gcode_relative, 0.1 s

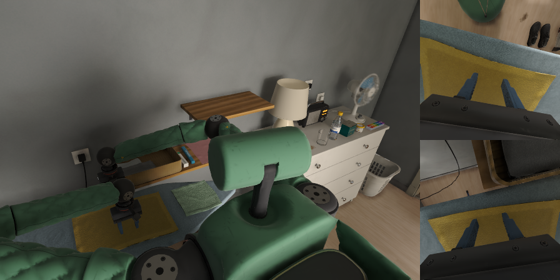R 787 222 62, 0 -1 -100, 0 -100 1, 53. L 545 221 63, 0 0 -100, 0 100 0, 53. Base. Camera -256 344 975, 72 -45 -53, -50 -86 4

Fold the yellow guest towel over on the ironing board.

T1 G91 G1 X-0.3 Y-0.1 Z-2.8
T2 G91 G1 X-0.4 Y-0.1 Z-2.7
